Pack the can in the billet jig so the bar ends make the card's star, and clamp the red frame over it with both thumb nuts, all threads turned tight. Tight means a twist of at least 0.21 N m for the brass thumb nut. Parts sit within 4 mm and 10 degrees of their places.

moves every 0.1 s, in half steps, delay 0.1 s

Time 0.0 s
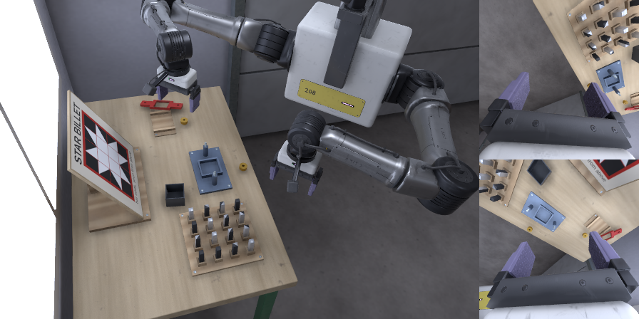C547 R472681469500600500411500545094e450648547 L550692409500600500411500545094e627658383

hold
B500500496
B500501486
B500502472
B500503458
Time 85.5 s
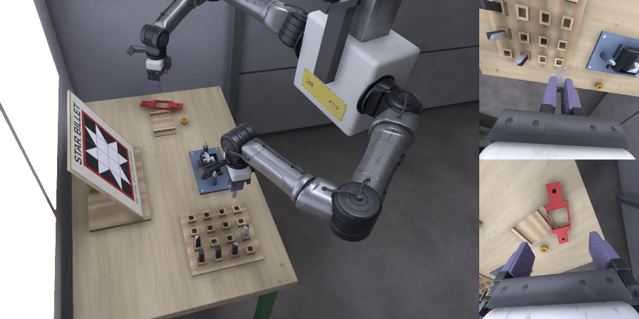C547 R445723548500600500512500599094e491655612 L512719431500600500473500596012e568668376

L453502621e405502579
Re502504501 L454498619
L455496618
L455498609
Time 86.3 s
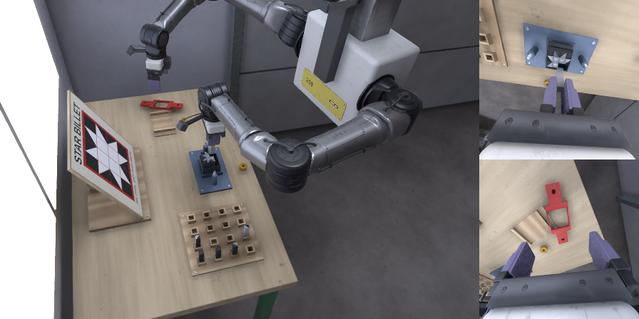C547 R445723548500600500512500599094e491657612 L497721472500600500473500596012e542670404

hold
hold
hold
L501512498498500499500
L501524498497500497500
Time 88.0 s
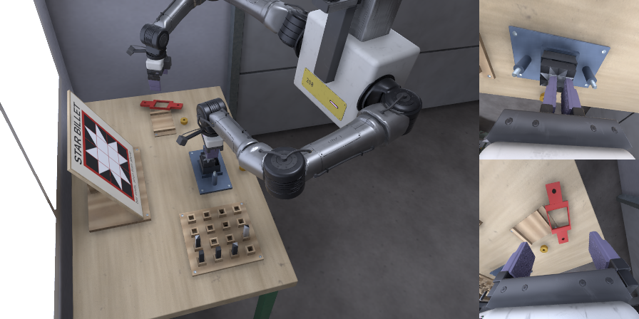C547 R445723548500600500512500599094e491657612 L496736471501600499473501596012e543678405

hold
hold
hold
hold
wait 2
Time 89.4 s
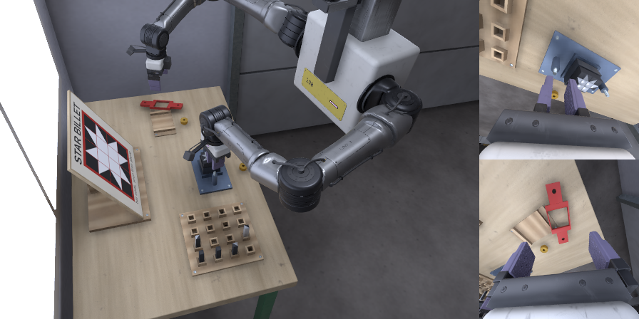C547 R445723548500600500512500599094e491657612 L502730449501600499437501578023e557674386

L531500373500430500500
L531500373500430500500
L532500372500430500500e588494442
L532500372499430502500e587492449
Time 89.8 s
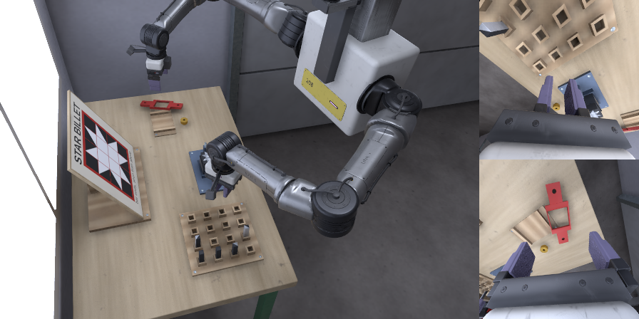C547 R445723548500600500512500599094e491657612 L508731423501600500407501538023e575675373

L531500373499430502500e582496458
L530504375500432500500e576496465
L529508385500438500500
L520522419499456502500
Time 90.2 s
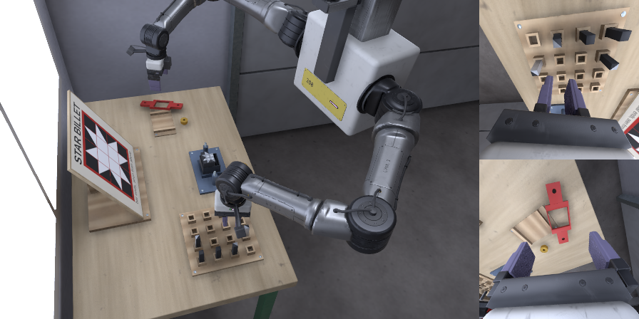C547 R445723548500600500512500599094e491657612 L514731397500600500401500489023e590674365

L510534458499476502500
L503528487
L500512497500498500500
hold
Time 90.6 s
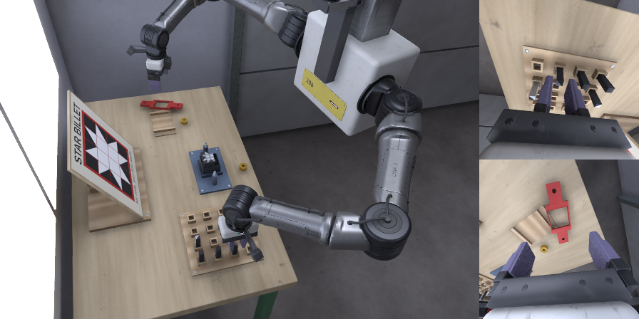C547 R445723548500600500512500599094e491657612 L516736388500600500404500474023e593676364

hold
L500500500
hold
L500502500
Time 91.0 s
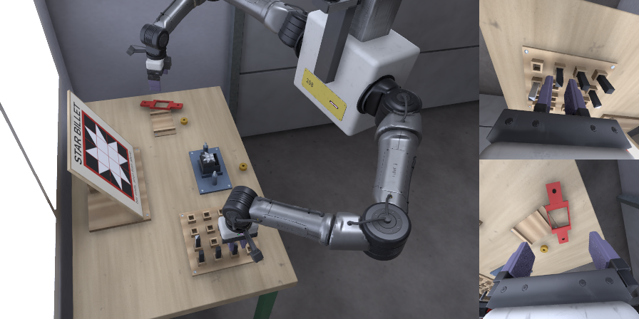C547 R445723548500600500512500599094e491657612 L516736388500600500404500473023e593676364

L499510502
L499518502
L497518503
L499512502498500499486
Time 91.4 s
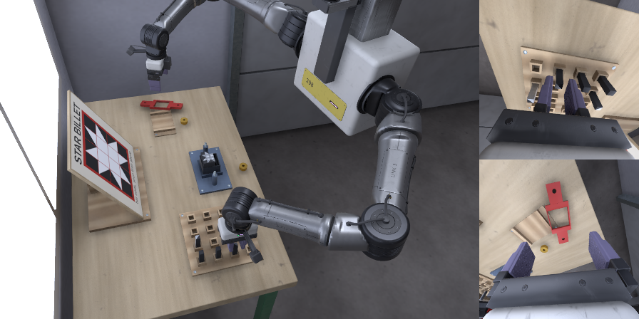C547 R445723548500600500512500599094e491657612 L516738388500600500404500473023e593677364

L499506502
L500502500500500500500
hold
hold
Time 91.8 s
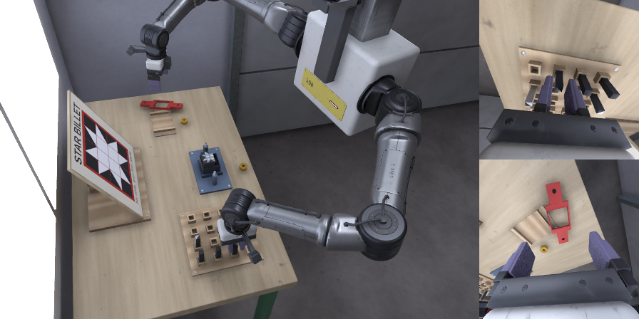C547 R445723548500600500512500599094e491657612 L516740389500600500404500473015e592678365

hold
L500496500
L500476500
L500450503
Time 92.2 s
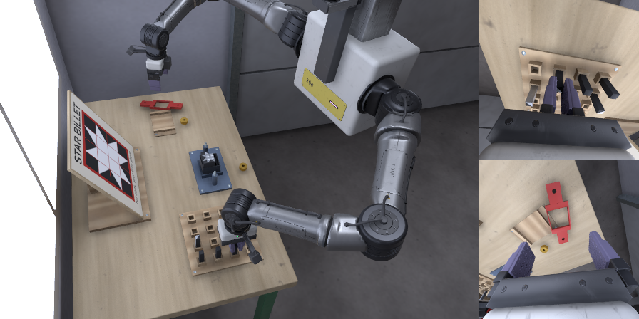C547 R445723548500600500512500599094e491657612 L516738389500600500404500473012e593677364

L495416514500508500500
L491402532500518500500e486450501
L481420571500536500500
L474454605500554500500
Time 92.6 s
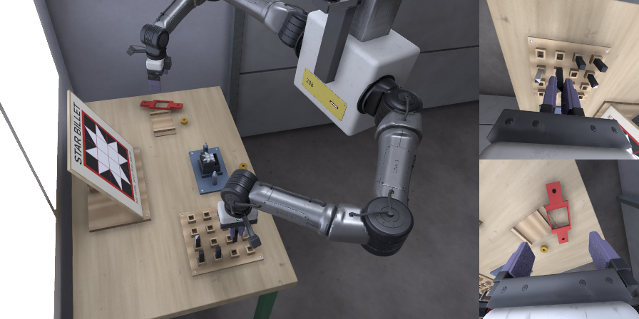C547 R445723548500600500512500599094e491657612 L515722393500600500402500482012e592671364

L470482625501564498500
L469494630500568500500
L469500627500568500500e413496548
L469500627500568500500
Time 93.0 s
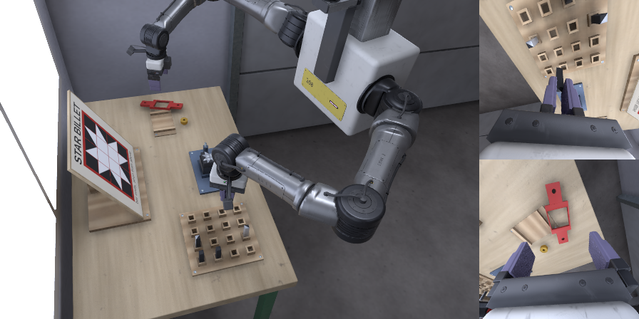C547 R445723548500600500512500599094e491657612 L509719419500600500404500527012e578669370

L469500630501566498500
L469500630501566498500
L469500630500568500500
L469500627502568501500e422496580
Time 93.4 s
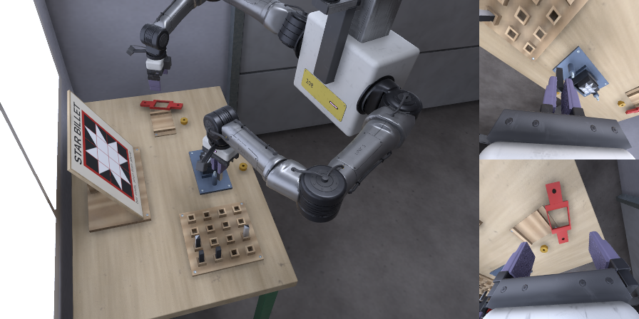C547 R445723548500600500512500599094e491657612 L502719448501600499432501573012e556669387

Re500494500 L470500625502566501500
L472502617500560500500
L478508589500546500500
L487520555500528500500
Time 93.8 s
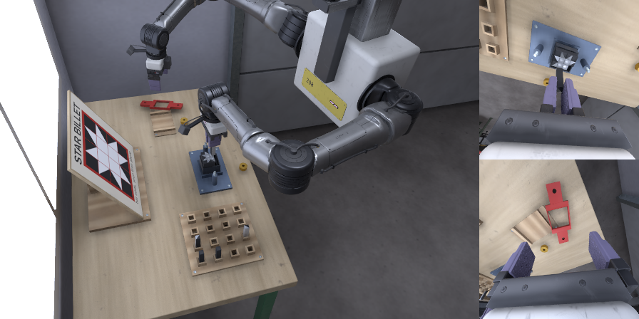C547 R445723548500600500512500599094e491656612 L497719470500600499465501594012e544668401

L496514520502512501500
L499506504
hold
L500500500500500500500
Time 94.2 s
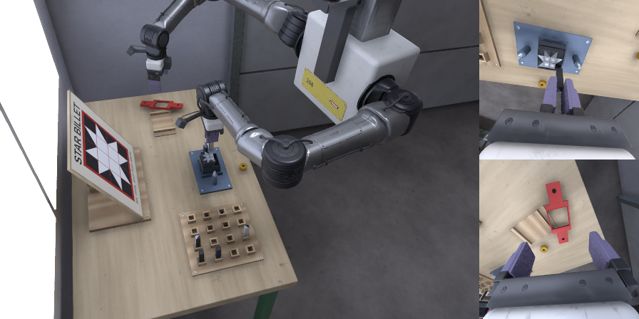C547 R445723548500600500512500599094e491656612 L496722475500600500473500596012e541670407

hold
hold
L500508500
L498516499503500500500
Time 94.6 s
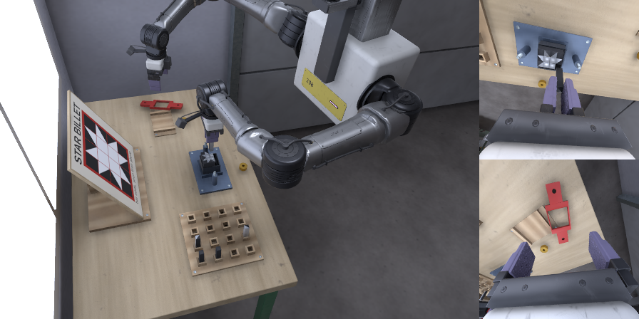C547 R445723548500600500512500599094e491656612 L496722475500600500473500596012e541670407

L500524497
L502526494
L501530496
L501532498
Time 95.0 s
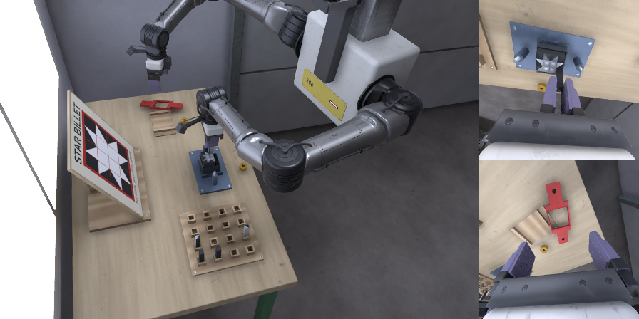C547 R445723548500600500512500599094e491656612 L496728474500600501473499596012e542674406

L500536500
L500536500
L497530497
L494520498
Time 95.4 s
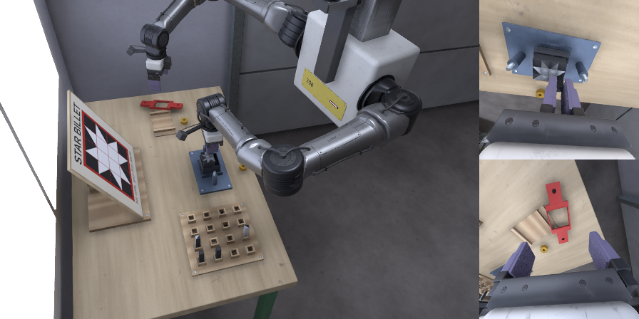C547 R445723548500600500512500599094e491656612 L496735474500600501473499596012e542678407

L496512499
hold
hold
L500500500500500500511
hold
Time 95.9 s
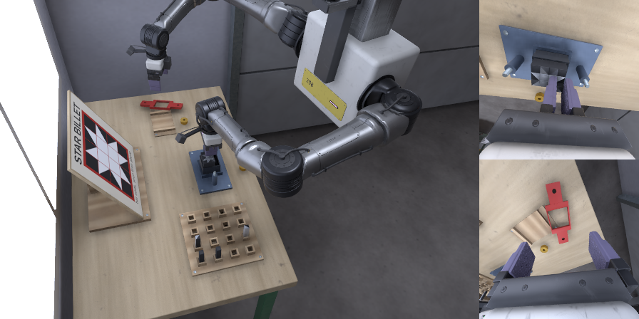C547 R445723548500600500512500599094e491656612 L495736474500600501473499596012e542679407

hold
hold
L500496497
L501480490
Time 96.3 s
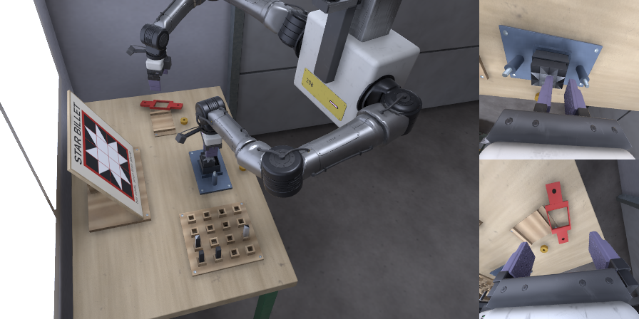C547 R445723548500600500512500599094e491656612 L495736474500600501473499596023e542679407

L503462476
L507468434
L511486393
L515500367e564488415
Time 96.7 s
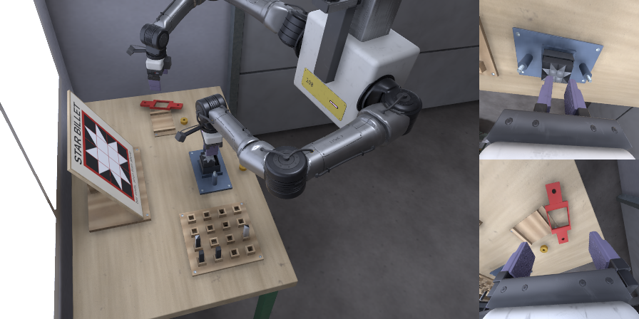C547 R445723548500600500512500599094e491656612 L496731468500600501474499596023e544676402

L516500363
L515500364497500500500
L515502364
L515502364
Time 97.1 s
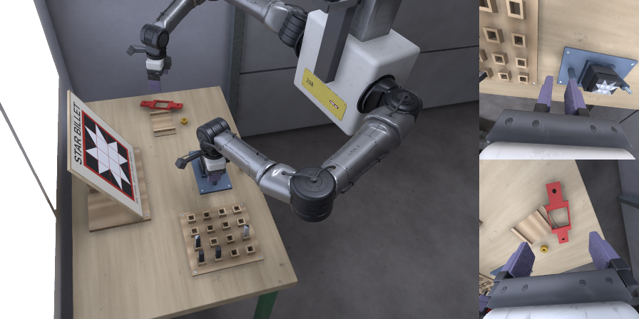C547 R445723548500600500512500599094e491656612 L499730440500600501473499596023e558674385

L515500364e570492447
L515500364e566490454
L515500364e564492460
L516502366e555494468
